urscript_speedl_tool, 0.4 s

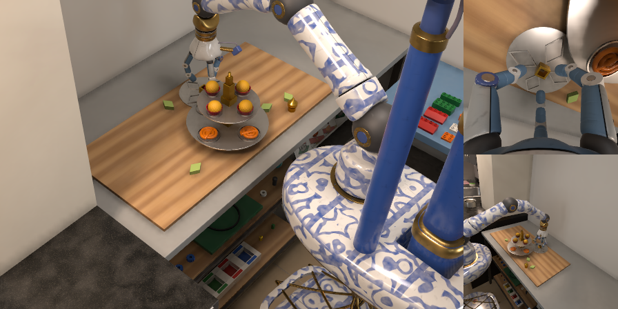R -37 1123 1441, 0 100 -1, -65 -1 -76, 53, tips 0 -34 147, 30 17 147, -30 17 146. Base. Camera 1188, 3 71 71, 100 -4 0

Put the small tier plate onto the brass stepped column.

speedl(in_tool([0.000, 0.000, 0.070, 0.00, 0.00, 0.01]), a=5)
rq_move(183)
set_thumb([0.000, 0.011, -0.004])
set_index([-0.012, -0.006, -0.004])
set_middle([0.012, -0.007, -0.004])
set_base([0.000, 0.000, 0.000])
